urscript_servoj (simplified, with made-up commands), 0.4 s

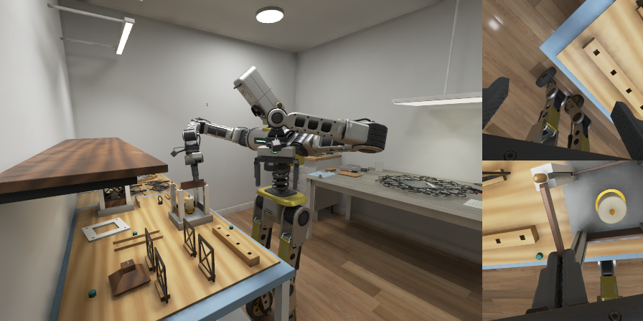R joints 109 38 -107 105 -71 69 -118, 426 -92 228, 0 23 -97, 1 -97 -23, 3. L joints 139 81 -121 121 -75 102 -106, 327 351 291, 0 0 -100, 56 -83 0, 110. Torso joints 483. Base. Camera 790 860 486, -54 -83 -17, -84 55 -1
right: servoj([1.9021, 0.6576, -1.8732, 1.8405, -1.2345, 1.2042, -2.0538])
right: rq_move(247)
left: servoj([2.4329, 1.4174, -2.1174, 2.1139, -1.3075, 1.7753, -1.8532])
left: rq_move(0)
set_torso([0.483])
set_base([0.000, 0.000, 0.0000])

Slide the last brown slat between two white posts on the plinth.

right: servoj([1.9600, 0.4685, -1.9417, 1.7767, -1.2657, 1.3280, -1.9447])
right: rq_move(254)
left: servoj([2.4315, 1.4178, -2.1185, 2.1157, -1.3086, 1.7728, -1.8523])
set_torso([0.484])
set_base([0.000, 0.000, 0.0004])
